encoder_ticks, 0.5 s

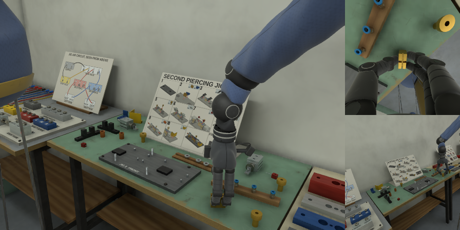R joints 76 86 -120 121 -51 -22 -78, 382 -554 35, 0 0 -100, -96 -27 0, 15, tips 0 -19 176, 15 18 178, -15 18 178. Torso joints 884. Base. Camera -317 -604 521, 91 25 -34, 27 -96 2
2908,3025,686,3429,1468,1793,1162,15,0,-19,176,15,18,178,-15,18,178,884,0,0,2048

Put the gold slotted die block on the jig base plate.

2922,3042,706,3450,1431,1798,1175,0,0,-7,171,15,6,174,-15,6,174,884,0,0,2048
